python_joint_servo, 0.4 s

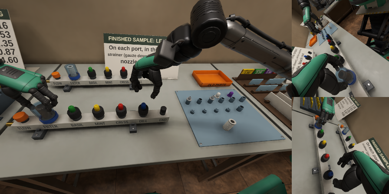R joints 90 66 -59 136 83 -78 34, 402 -125 176, -1 0 -100, 82 57 -1, 42, tips 15 18 124, 24 75 125, 7 75 125, -10 40 66, -21 39 59. L joints 122 54 -115 89 140 -77 -81, 486 204 115, 0 1 -100, 29 96 1, 40, tips 15 -19 124, 23 -74 125, 5 -73 124, -10 -40 58, -21 -39 53. Torso joints 221. Base. Head -19 36. Camera 150 -28 408, 67 -26 -69, -32 -95 5
right.servo_j([1.562, 1.160, -1.032, 2.368, 1.451, -1.357, 0.600])
right.gripper.move(0.042)
right.move_thumb(0.015, 0.018, 0.124)
right.move_index(0.024, 0.075, 0.125)
right.move_middle(0.007, 0.075, 0.125)
right.move_ring(-0.010, 0.040, 0.066)
right.move_little(-0.021, 0.039, 0.059)
left.servo_j([2.132, 0.951, -2.007, 1.562, 2.436, -1.346, -1.419])
left.gripper.move(0.040)
left.move_thumb(0.015, -0.019, 0.124)
left.move_index(0.023, -0.074, 0.125)
left.move_middle(0.005, -0.073, 0.124)
left.move_ring(-0.010, -0.040, 0.058)
left.move_little(-0.021, -0.039, 0.053)
torso.move(0.221)
base.move(0.000, 0.000, 0.000)
head.move(-0.330, 0.620)

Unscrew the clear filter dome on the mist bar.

right.servo_j([1.566, 1.163, -1.027, 2.370, 1.457, -1.359, 0.600])
right.move_index(0.024, 0.075, 0.126)
right.move_middle(0.007, 0.076, 0.125)
right.move_ring(-0.010, 0.041, 0.066)
left.servo_j([2.362, 1.194, -2.180, 1.950, 2.066, -0.884, -0.470])
left.gripper.move(0.024)
left.move_thumb(0.023, -0.065, 0.105)
left.move_index(0.022, -0.051, 0.118)
left.move_middle(0.005, -0.054, 0.118)
left.move_ring(-0.011, -0.042, 0.056)
left.move_little(-0.021, -0.040, 0.051)
torso.move(0.219)
